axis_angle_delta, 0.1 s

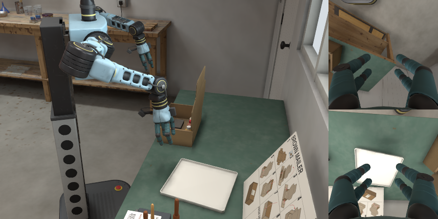R 291 -440 942, 19 -9 -98, 43 90 0, 52, tips 18 -34 131, 19 34 131, -19 34 131, -19 -34 131. L 372 288 982, 27 -2 -96, 1 100 -2, 52, tips 19 34 131, 19 -34 131, -19 -34 131, -19 34 131. Base. Camera -3 -1480 1619, 23 86 -46, 97 -26 1

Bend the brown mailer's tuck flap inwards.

right position: 0.0 0.0 0.0; gripper: 5.2; thumb: 0.0 0.0 0.0; index: 0.0 0.0 0.0; middle: 0.0 0.0 0.0; ring: 0.0 0.0 0.0
left position: 0.0 0.0 0.0; gripper: 5.3; thumb: 0.0 0.0 0.0; index: 0.0 -0.1 0.0; middle: 0.0 0.0 0.0; ring: 0.0 0.0 0.0
base: 0.0 0.1 -0.4
